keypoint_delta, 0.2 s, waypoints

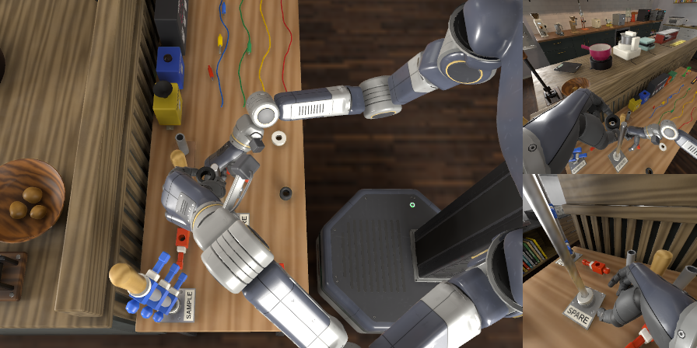R -80 1139 370, 9 78 -63, -99 0 -15, 29, tips 15 16 124, 15 78 126, 6 44 74, -10 40 64, -21 39 58. L -85 751 274, 20 82 54, 94 0 -34, 15, tips 15 -27 124, 16 -67 125, 6 -46 62, -10 -43 56, -22 -42 51. Base. Camera 1920, 1 94 35, 100 -1 0

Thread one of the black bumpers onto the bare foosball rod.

R483491527523506521518506504t500500500i500500500m500500501r500500502l500500502 L500500500486501505514501495t502483496i502518495m500500500r500500500l501500500 B500500500
